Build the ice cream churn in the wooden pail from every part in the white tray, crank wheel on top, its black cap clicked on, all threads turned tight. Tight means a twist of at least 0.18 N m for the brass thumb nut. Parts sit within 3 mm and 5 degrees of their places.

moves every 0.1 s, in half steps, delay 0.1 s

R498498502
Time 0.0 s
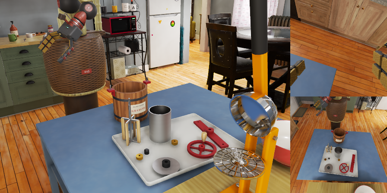C523 R390568529439565454427476563132e409430602

B503500500
B510500500
B519500500
B526500500
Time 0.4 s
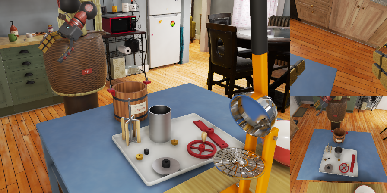C523 R391568526439565454426476563132e411431598

B531500500
B532500500
B530500500
B524500500
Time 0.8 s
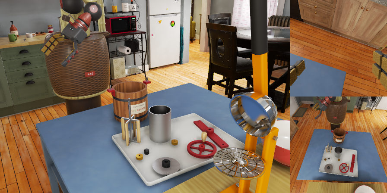C523 R399569514439565455427475563132e418431587

B516500500
hold
hold
hold
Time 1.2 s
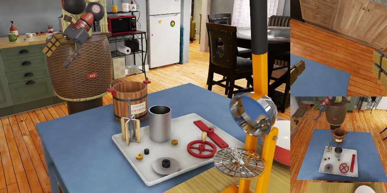C523 R401568511439565455427476563132e420430585

hold
hold
hold
hold
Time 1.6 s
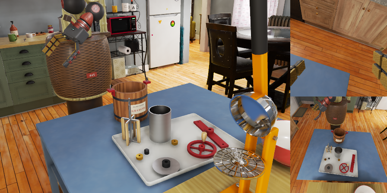C523 R401568511439565455427476563132e420431584

hold
R500498502500500500482
R517504497
R540510492502498498500
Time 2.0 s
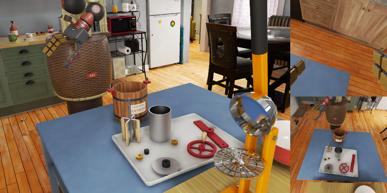C523 R402569511439565454427476563132e421431583

R568518488505492495500
R590524482508486491500
R600528482511482488500
R602528482513478486500
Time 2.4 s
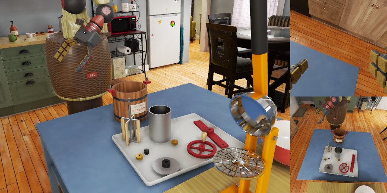C523 R421574507446570453420476556116e429434580

R602526482513476486500
R602526480513474486500
R603526478511474486500
R603528478509474486500
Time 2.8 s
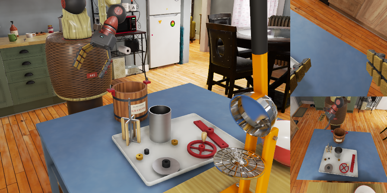C523 R443581502461578452410478538114e436437577

R605530479509474486500
R602530480509474486500
R602528480507472485500
R602528480505472485500
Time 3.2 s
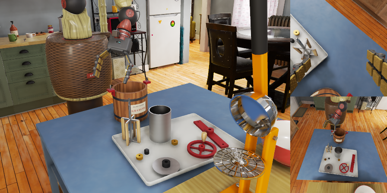C523 R467588497477584451403485519114e444441573

R600530480503472484500
R601532478503472486500
R600534480503474486500
R600534480501474486500
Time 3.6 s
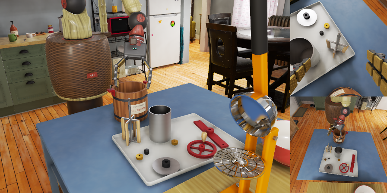C523 R489595493494587451400493500114e452449569

R594534481500476488500
R585532483500480490500
R564526487500488492500
R542516492
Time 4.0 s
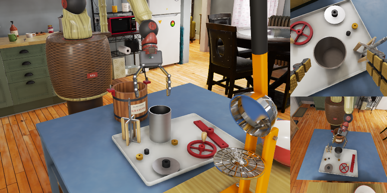C523 R509604488506587451401499486114e459458565

R519506498
R504498499498498498500
R496496501
hold
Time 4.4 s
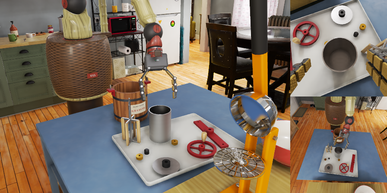C523 R511604488507587451401500485114e460459565

R496498499
R499506485
R499514473
R497526475
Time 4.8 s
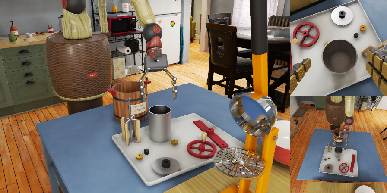C523 R511606485507587451401500485114e461462563

R497532483
R495530493
R496520499
R496508501498500498500
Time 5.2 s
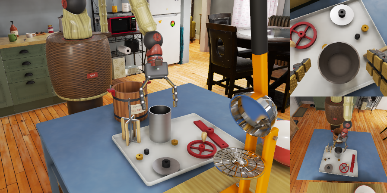C523 R511613482507587451401500485114e462468560

R495500503
hold
R498496502500500500464
hold
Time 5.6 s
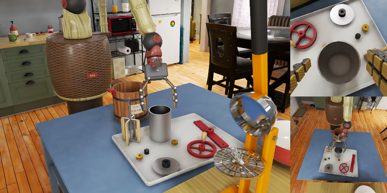C523 R511613483508587451401501485114e462468560

hold
hold
hold
hold
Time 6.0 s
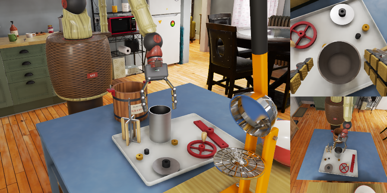C523 R511613483508587451401501485098e462468560

hold
hold
hold
hold
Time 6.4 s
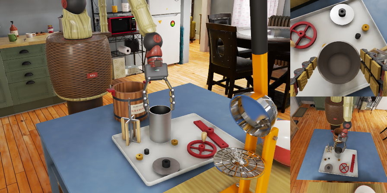C523 R511613483508587451401501485090e462468560

hold
hold
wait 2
R494496501
R493494503
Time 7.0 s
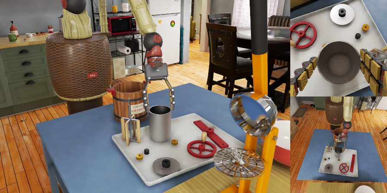C523 R511613483508587451401501485089e462468560

hold
R496494501
hold
R496494501
R496478501
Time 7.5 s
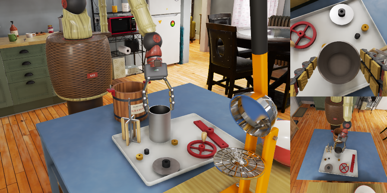C523 R511613483508587451401501485089e461468560

R495456503
R494430509498502500500
R490412518498506500500
R484402529500508500500
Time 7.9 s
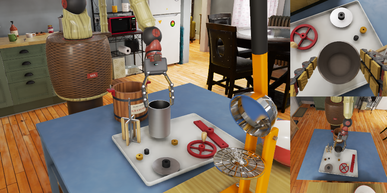C523 R510603484507586450401501486089e459457565

R477404540500508500500
R471412553500510500500
R467420562500510500500
R461428570500510500500
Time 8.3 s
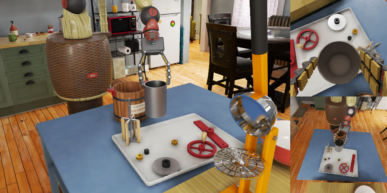C523 R505584494504586449400501493089e452441575

R460436575502510500500
R457444579502510500500
R456450583502508500500
R453458586500510502500
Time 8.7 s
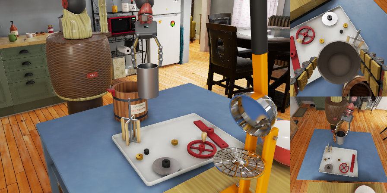C523 R497571510501586449400501500089e443429589

R453466590500510500500
R450474592502510500500
R450480592502510500500
R451490588502508500500
